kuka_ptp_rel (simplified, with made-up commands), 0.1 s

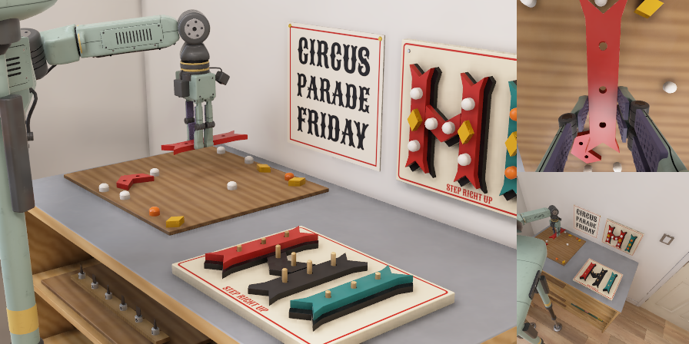R joints -38 103 83 93 77 96 -29, 751 -88 97, 1 0 -100, -45 -89 -1, 35. Torso joints 616. Base. Camera -750 -964 556, 86 42 -30, 43 -90 -1

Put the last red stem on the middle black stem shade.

PTP_REL {A1 0.79, A2 -0.06, A3 -0.72, A4 2.89, A5 -0.33, A6 -0.01, A7 -3.78}
GRIP(26.3)
